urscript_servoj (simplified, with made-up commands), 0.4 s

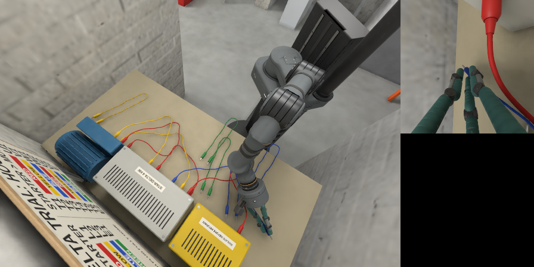R joints -82 46 62 101 -67 -59 -113, 322 605 57, -22 79 -58, 91 -5 -41, 16. Torso joints 817. Base. Camera 586 518 831, -13 -43 -90, -97 25 3
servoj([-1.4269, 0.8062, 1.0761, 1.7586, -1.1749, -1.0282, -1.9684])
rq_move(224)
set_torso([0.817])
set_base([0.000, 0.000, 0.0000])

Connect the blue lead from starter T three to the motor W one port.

servoj([-1.4550, 0.8490, 1.0563, 1.7527, -1.2132, -1.0352, -1.9305])
rq_move(255)
set_torso([0.815])
set_base([0.000, 0.000, 0.0002])
